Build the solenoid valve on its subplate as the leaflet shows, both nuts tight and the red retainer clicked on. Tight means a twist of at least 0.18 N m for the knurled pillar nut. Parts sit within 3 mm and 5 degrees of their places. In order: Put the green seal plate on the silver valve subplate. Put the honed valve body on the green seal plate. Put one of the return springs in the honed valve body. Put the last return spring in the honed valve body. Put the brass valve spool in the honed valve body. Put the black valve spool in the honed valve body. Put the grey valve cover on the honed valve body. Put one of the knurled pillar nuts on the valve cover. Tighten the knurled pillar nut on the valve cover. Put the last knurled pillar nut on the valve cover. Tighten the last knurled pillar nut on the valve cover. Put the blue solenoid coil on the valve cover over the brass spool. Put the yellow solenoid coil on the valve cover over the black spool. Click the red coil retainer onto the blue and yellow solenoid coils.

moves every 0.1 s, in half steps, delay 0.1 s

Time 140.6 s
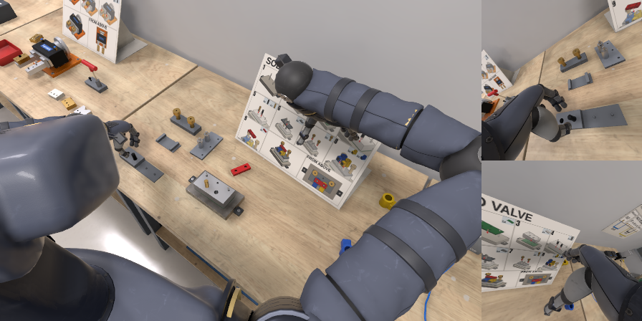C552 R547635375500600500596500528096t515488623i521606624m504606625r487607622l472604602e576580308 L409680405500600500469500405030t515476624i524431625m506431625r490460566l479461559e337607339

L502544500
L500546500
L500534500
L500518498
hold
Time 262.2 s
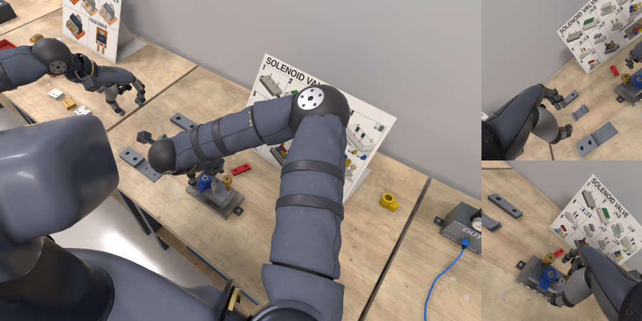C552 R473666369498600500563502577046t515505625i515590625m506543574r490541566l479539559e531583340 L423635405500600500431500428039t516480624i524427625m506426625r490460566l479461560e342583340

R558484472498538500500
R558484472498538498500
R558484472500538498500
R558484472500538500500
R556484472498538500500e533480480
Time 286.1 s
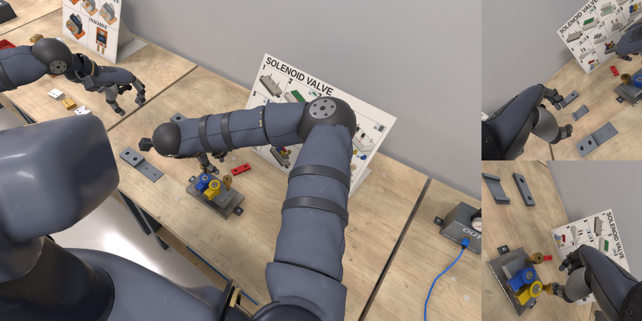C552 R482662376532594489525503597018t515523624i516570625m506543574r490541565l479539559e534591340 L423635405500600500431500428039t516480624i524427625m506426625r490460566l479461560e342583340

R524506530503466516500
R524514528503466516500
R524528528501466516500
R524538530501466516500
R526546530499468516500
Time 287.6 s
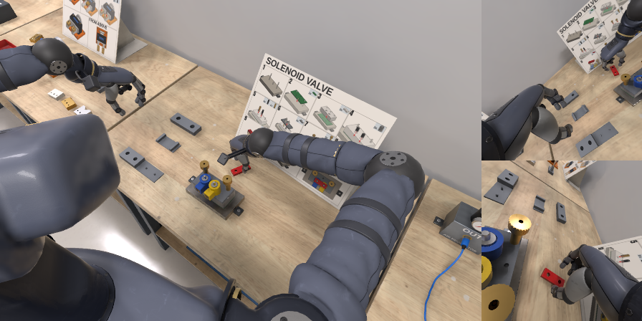C552 R495688395500600499455501589025t515519624i515575625m506543574r490540566l479539560e564609326 L423635405500600500431500428039t516480624i524427625m506426625r490460566l479461560e342583340

R500500500
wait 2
R500516500
R500530500502498500500
R500532500
R502522500
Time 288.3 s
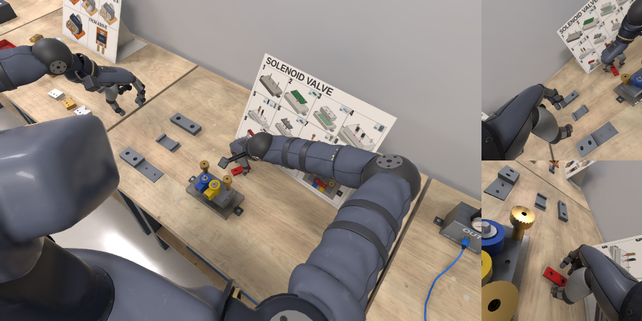C552 R495692395500600500454500589025t515519624i515575625m506543574r490540566l479539560e564611326 L423635405500600500431500428039t516480624i524427625m506426625r490460566l479461560e342583340

R502512500
hold
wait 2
Rt500505500i500496500
Rt500506500i500495500
Ri500495500
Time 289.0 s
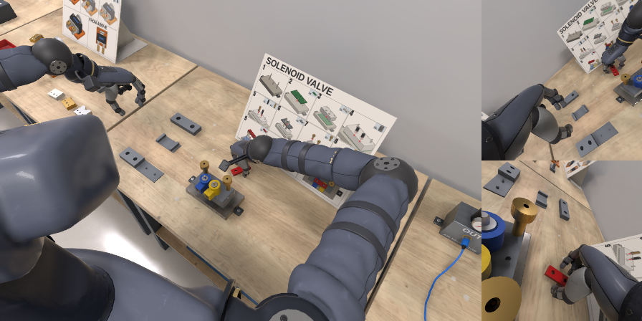C552 R495694395500600500454500589024t515520624i515574626m506543574r490540566l479539560e563613326 L423635405500600500431500428039t516480624i524427625m506426625r490460566l479461560e342583340

Rt500505500i500495500
Rt500505500i500494500
Rt500505500i500494500
Rt500505500i500493500
Rt500505500i500493500
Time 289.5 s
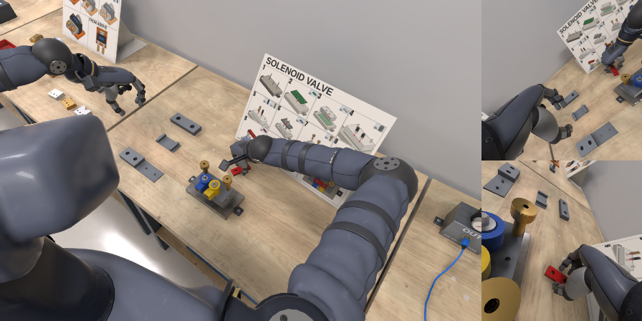C552 R495694395500600501454499589013t515527625i515567626m506543574r490540566l479539560e563613326 L423635405500600500431500428039t516480624i524427625m506426625r490460566l479461560e342583340

Rt500504500i501492500
R502500498t500503499i501494498
Rt501509497i502488496m500500498r500500498l500500498
Rt501516495i502484494m500500497r500500497l501500497
Rt502519494i503483494m500500497r500500497
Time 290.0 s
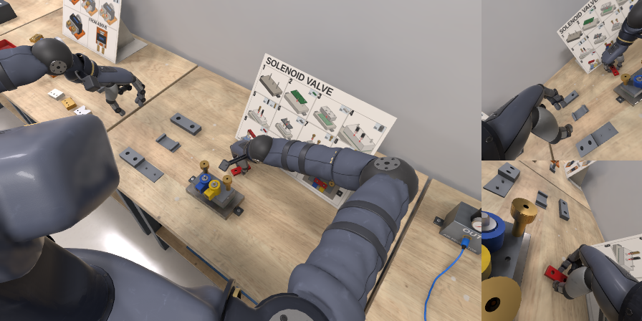C552 R496694395500600500454499589008t515529625i516562626m506543574r490540566l478539559e563613326 L423636405500600500431500428039t516480624i524427625m506426625r490460566l479461560e342583340

Rt502519494i503483494m500500497r500500497l501501497
Rm500500497r500500497
R500498500m500500497r500500497l500500498
Rm500500497r500500497l500500498
hold
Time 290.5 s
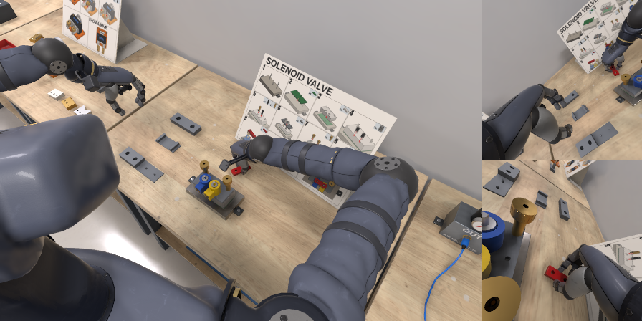C552 R496694395500600500454500589007t515531624i516562626m506544569r490540561l479540555e563613326 L423635405500600500431500428039t516480624i524427625m506426625r490460566l479461560e342583340

Rm500500497r500501497l500501498
hold
Rm500500497l500501498
R500488498r499501499
R498466496500504500500
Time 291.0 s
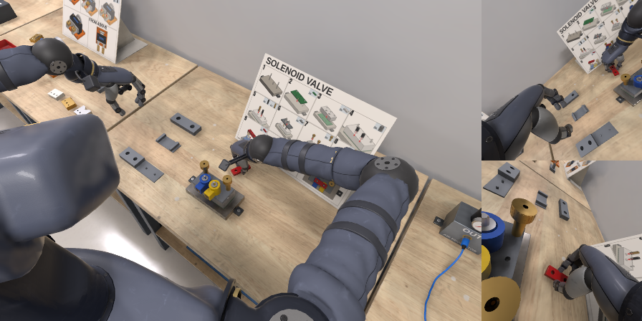C552 R496694395500600500454500589007t515531624i516562626m507544565r490541557l478541552e563613326 L423635405500600500431500428039t516480624i524427625m506426625r490460566l479461560e342583340

R492442493500510500500m500501499r500501499l500501499
R487420487500516500500
R483406481500524500500e506450498
R481402479500528500500
R480416477498530500500
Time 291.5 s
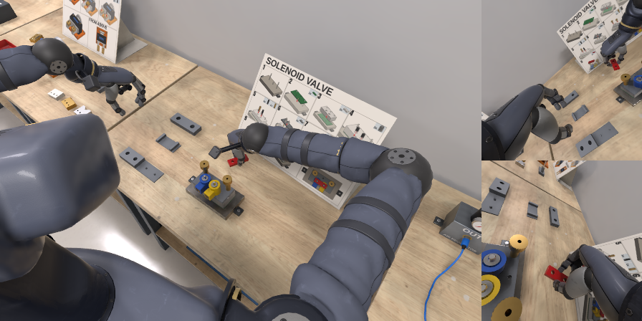C552 R493677393500600501466499594008t515531624i516562626m507545563r490542556l478542551e565604325 L423635405500600500431500428039t516480624i524427625m506426625r490460566l479461560e342583340

R478440474498532500500
R476462472500534500500
R476476472500536498500
R476488472500536498500
R476494474500534500500
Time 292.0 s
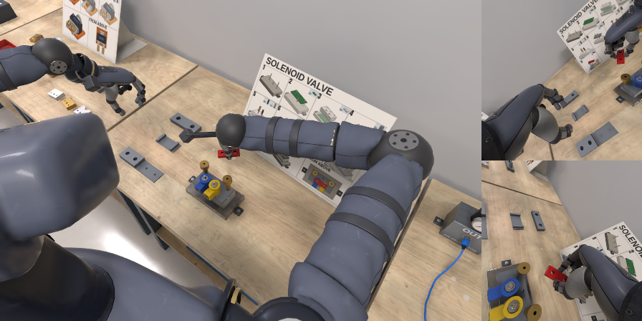C552 R488662385500600501497499600008t515531624i516562626m507545563r490542556l478542551e561597328 L423636405500600500431500428039t516480624i524427625m506426625r490460566l479461560e342583340

R476500474498534500500t503518494r499501500
R478506472498536500500
R478508472500536500500
R476506472500534500500
R476506472500534500500
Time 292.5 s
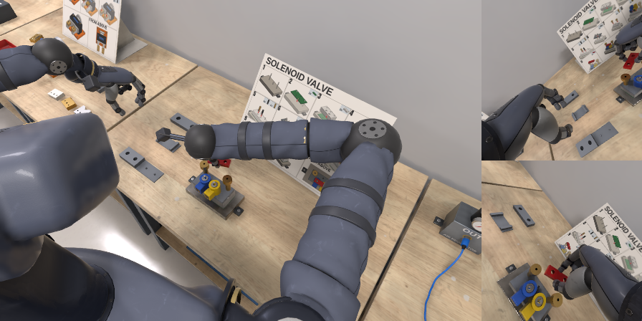C552 R481662378500600501530499595008t516531624i516562626m507545563r490543556l478542551e551597334 L423635405500600500431500428039t516480624i524427625m506426625r490460566l479461560e342583340

R478506472500534500500
R480508477498532500500
R481508481498528500500
R487510485500520498500
R493516489500510498500
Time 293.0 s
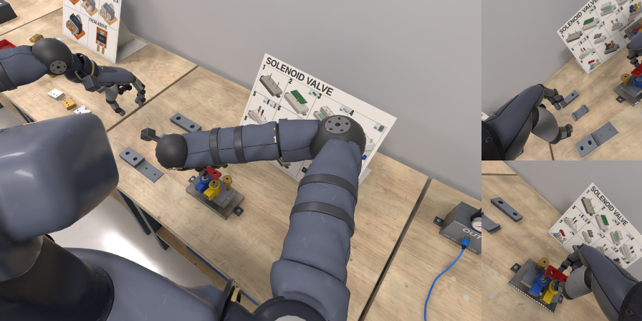C552 R475664371500600500558500582008t516531624i516562626m507545563r490543556l478542551e539601340 L423635405500600500431500428039t516480624i524427625m506426625r490460566l479461560e342583340

R496516494500504500500
R500508498
hold
hold
hold
